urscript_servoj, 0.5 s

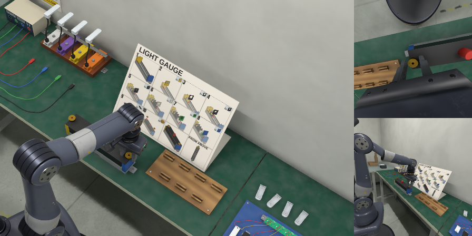R joints -12 11 91 0 78 164, 415 76 85, 0 0 -100, -47 88 0, 34. Torso joints 309. Base. Camera -32 -671 1536, 38 45 -81, 84 -54 9
servoj([-0.2109, 0.1961, 1.5833, -0.0003, 1.3669, 2.8603])
rq_move(175)
set_torso([0.309])
set_base([0.000, 0.000, 0.0000])

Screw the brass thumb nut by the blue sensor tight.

servoj([-0.2070, 0.1966, 1.5813, 0.0054, 1.3698, 1.8098])
set_base([0.000, 0.000, 0.0001])
